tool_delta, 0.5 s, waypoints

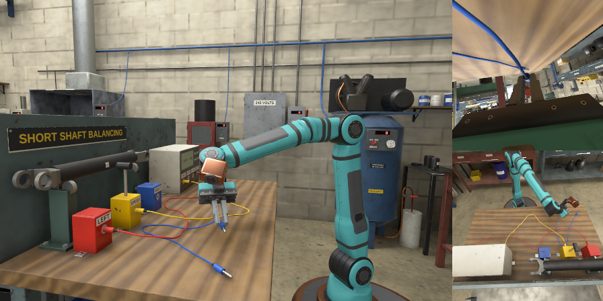R -8 276 711, 16 61 -77, 98 -1 20, 12. Base. Camera 351, 0 11 99, 100 -2 0

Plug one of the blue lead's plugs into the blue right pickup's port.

R548477411558500545488 B500500500
